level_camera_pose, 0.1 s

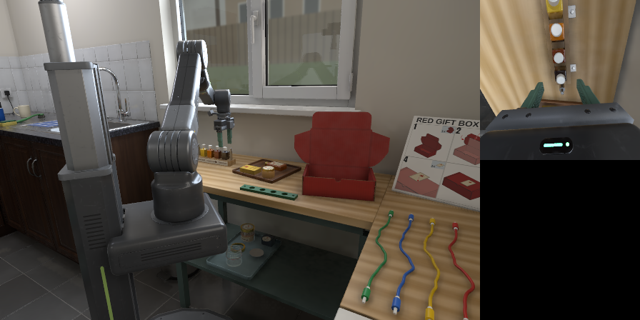R -85 335 1447, 0 100 1, 54 -1 84, 66. Base. Camera 1208, -1 28 96, 100 3 0
R479584612500600501554499584066 B500500500

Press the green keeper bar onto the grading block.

R482576605500600501554500584066
